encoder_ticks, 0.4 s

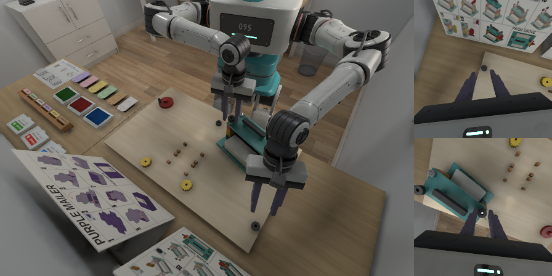R joints 107 2 -95 80 -72 88 -105, 428 60 160, -1 1 -100, 5 -100 -1, 32. L joints 107 25 -118 57 -79 68 44, 686 254 136, 33 8 -94, 23 -97 0, 43. Torso joints 308. Base. Camera 878 203 681, -52 -29 -81, -42 91 -5
3263,2067,968,2962,1226,3054,850,32,3270,2327,711,2698,1145,2822,2551,43,308,0,0,2048

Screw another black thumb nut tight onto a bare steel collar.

3264,2049,972,2959,1224,3057,869,31,3224,2305,710,2647,1123,2767,2538,43,308,0,0,2047
